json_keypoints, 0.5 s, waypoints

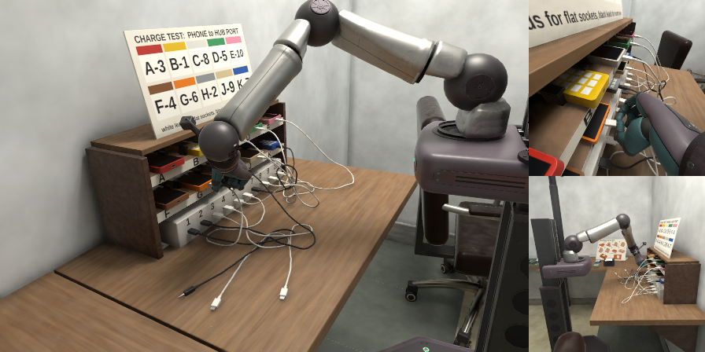R 593 174 100, 51 -9 -86, -17 -99 1, 0, tips 14 48 104, 19 56 107, 6 44 67, -10 40 59, -21 39 53. Base. Camera 111 922 479, 40 -84 -37, -91 -41 -5
{"arm": {"points": [532.6, 185.4, 202.7, 595.1, 184.2, 99.8, 591.7, 164.4, 100.0], "thumb": [14.0, 47.7, 103.8], "index": [18.9, 56.4, 107.3], "middle": [6.3, 44.1, 66.6], "ring": [-9.8, 40.1, 59.3], "little": [-21.1, 39.3, 53.2]}, "base": [0.0, 0.0, 0.000]}

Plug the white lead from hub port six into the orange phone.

{"arm": {"points": [521.1, 190.6, 213.9, 584.5, 194.5, 111.0, 579.6, 165.1, 111.2], "thumb": [18.3, 27.0, 107.5], "index": [17.2, 63.3, 108.1], "middle": [6.3, 43.1, 73.8], "ring": [-9.7, 39.7, 65.0], "little": [-21.3, 39.3, 57.6]}, "base": [0.4, 0.1, 0.000]}
